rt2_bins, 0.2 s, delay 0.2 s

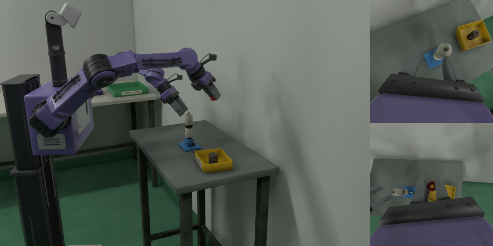R 681 -44 1128, 53 37 -76, 58 -81 1, 23. L 550 157 1005, 60 -15 -78, -25 -97 0, 58. Base. Camera 567 -1525 1485, -1 95 -30, 100 0 -2

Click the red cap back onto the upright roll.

0 110 156 118 128 128 128 255 137 145 132 128 128 128 97 128 128 128
